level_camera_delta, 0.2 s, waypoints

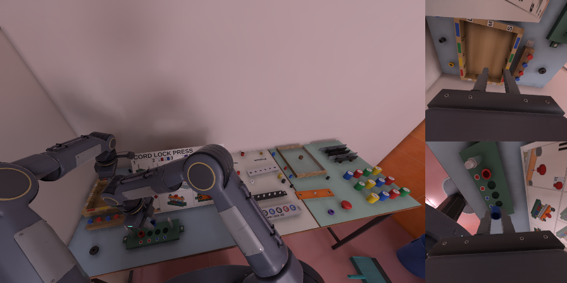R -234 624 255, 21 98 -2, 8 0 100, 21. L -448 578 414, -20 98 -6, 29 0 -96, 32. Base. Camera 736, 0 64 77, 100 0 0

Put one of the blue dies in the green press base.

R500539500500501500479 L500500500499499500500 B501500500
